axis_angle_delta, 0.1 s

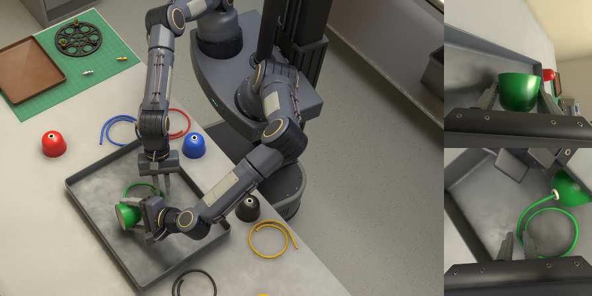R 480 330 48, 6 37 -93, 93 -35 -8, 17. L 599 367 64, 54 -68 -49, -6 -61 79, 69. Camera 835 1185 1630, -30 -48 -83, -89 45 6

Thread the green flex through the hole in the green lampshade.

right position: 0.0 0.0 -0.1; rotation: -0.65 -0.46 0.60 0.7
left position: 0.0 0.0 0.0; gripper: 5.9
